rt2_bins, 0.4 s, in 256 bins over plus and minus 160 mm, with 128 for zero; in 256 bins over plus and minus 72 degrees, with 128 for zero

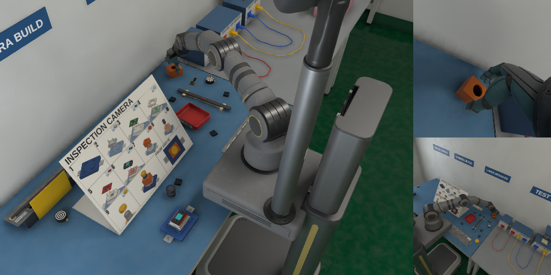R 625 -320 41, 0 0 -100, 86 -51 0, 61, tips 12 3 105, 17 76 105, 4 76 105. Base. Camera -186 758 1092, 34 -57 -75, -86 -52 0

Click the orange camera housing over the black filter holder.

0 128 128 124 128 128 128 64 128 128 128 128 128 128 128 128 128 128 128 128
